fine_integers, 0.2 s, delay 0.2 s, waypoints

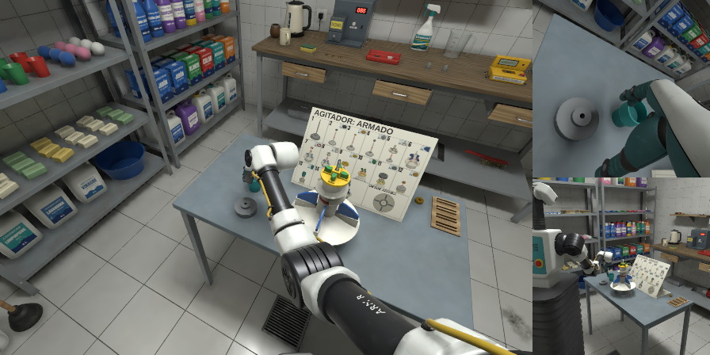R 663 -187 112, 2 -5 -100, 92 40 0, 96, tips 15 -9 124, 24 104 125, 6 104 125, -10 40 66, -21 39 59. Base. Head -18 42. Camera 90 -28 733, 68 -23 -70, -31 -95 1
66306,-18738,11189,16959,25875,-467,9600,1544,-947,12384,2374,10352,12506,619,10350,12535,-1001,4024,6574,-2112,3877,5943,0,0,0,-3131,7340

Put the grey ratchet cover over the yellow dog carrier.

66867,-15990,7141,19010,25008,-32,9600,1545,-944,12385,2379,10347,12508,620,10309,12538,-1005,4029,6592,-2079,3879,5942,34,-37,1,-3122,7340
